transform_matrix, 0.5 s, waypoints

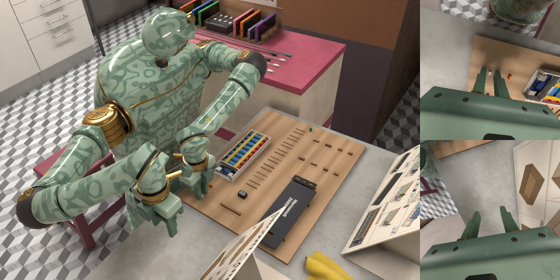R 470 -356 139, -1 1 -100, 100 -2 -1, 44. L 409 -160 24, 1 0 -100, 0 100 0, 18. Base. Camera 916 -653 851, -51 55 -66, 78 62 -8
right matrix: 0.021 1.000 -0.006 0.470 1.000 -0.021 0.010 -0.356 0.010 -0.006 -1.000 0.139; gripper: 0.044
left matrix: -1.000 -0.002 0.012 0.409 -0.002 1.000 0.004 -0.160 -0.012 0.004 -1.000 0.024; gripper: 0.018
base: 0.000 0.000 0.000

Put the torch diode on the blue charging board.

right matrix: 0.021 1.000 -0.006 0.470 1.000 -0.021 0.010 -0.357 0.010 -0.007 -1.000 0.139
left matrix: -1.000 -0.002 0.008 0.409 -0.002 1.000 0.000 -0.160 -0.008 0.000 -1.000 0.024; gripper: 0.000
